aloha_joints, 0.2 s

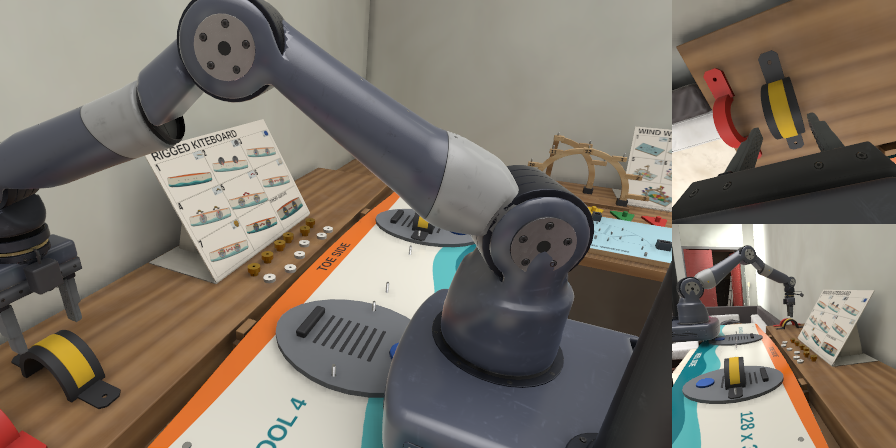R joints -22 65 46 0 69 22, 639 231 94, 0 0 -100, 0 -100 0, 66. Torso joints 594. Base. Camera 83 482 477, 37 -83 -42, -91 -42 3
[-0.378, 1.143, 0.796, 0.000, 1.200, 0.383, 0.60, 0.594, 0.000, 0.000, 0.000]

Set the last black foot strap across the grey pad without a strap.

[-0.377, 1.158, 0.791, -0.001, 1.191, 0.373, 0.60, 0.594, 0.000, 0.000, 0.000]
